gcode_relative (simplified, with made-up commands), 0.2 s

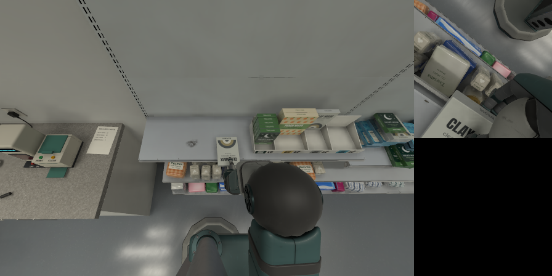R 55 510 121, 5 93 -37, -11 -36 -93, 22, tips 16 31 124, 21 66 125, 4 69 125. Base. Head 90 62. Camera -60 238 890, 0 47 -88, 100 0 0

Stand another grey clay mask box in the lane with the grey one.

G91 G1 X-0.3 Y-0.2 Z1.5 A-0.5 B0.0 C0.0 S3.0
M100 (thumb) 1.5 16.1 -5.6
M100 (index) -0.9 -10.3 -3.4
M100 (middle) 0.1 -5.6 -1.6
